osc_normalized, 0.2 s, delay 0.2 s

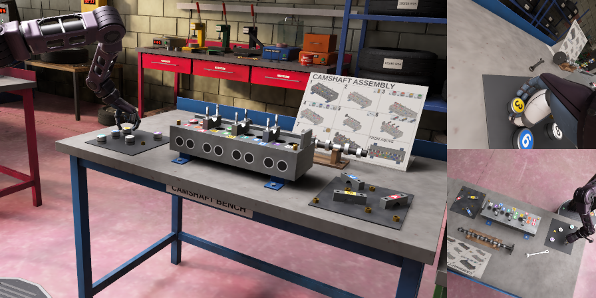R 483 -303 31, 4 3 -100, 58 -82 0, 35, tips 13 15 104, 20 63 105, 5 63 105, -9 34 55, -18 33 50. Base. Camera -775 -1160 445, 89 34 -31, 37 -93 5

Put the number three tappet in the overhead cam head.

[0.000, 0.000, 0.000, 0.000, 0.000, 0.000, 0.44, 0.000, 0.008, 0.000, 0.000, -0.018, 0.000, 0.000, -0.018, 0.000, 0.000, 0.000, 0.000, 0.000, 0.000, 0.000, 0.000, 0.000, 0.000]
